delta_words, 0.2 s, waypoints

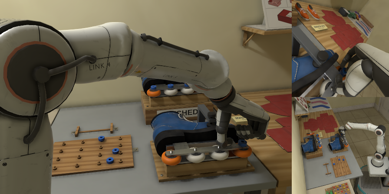R 251 424 628, 1 100 1, 92 -2 40, 13, tips 24 43 154, 25 93 157, 9 62 105, -14 57 94, -30 56 85. Base. Camera 516, -2 38 93, 100 5 0

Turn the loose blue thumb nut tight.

R down 1 tipaway 0t500499500i500499500m500500500r500501500l500500500 B500500500
